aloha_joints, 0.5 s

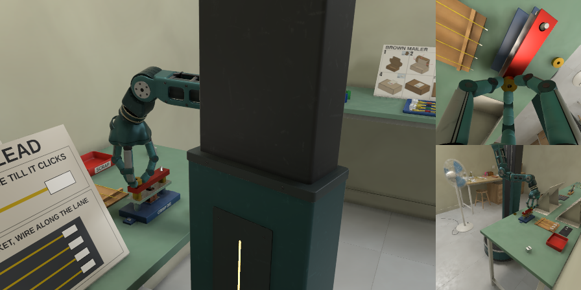R joints -111 12 82 -8 -57 -167, -65 401 102, 1 -5 -100, 19 -98 5, 21, tips 0 -18 151, 18 10 152, -15 9 151. Torso joints 828. Base. Camera -626 -337 514, 72 61 -34, 65 -76 1
[-1.945, 0.204, 1.428, -0.136, -0.992, -2.919, 0.14, 0.000, -0.018, 0.151, 0.018, 0.010, 0.152, -0.015, 0.009, 0.151, 0.828, 0.000, 0.000, 0.000]

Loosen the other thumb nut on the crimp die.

[-1.955, 0.211, 1.424, -0.211, -1.015, -2.790, 0.12, 0.000, -0.019, 0.151, 0.018, 0.010, 0.152, -0.016, 0.009, 0.152, 0.828, 0.000, 0.000, -0.001]
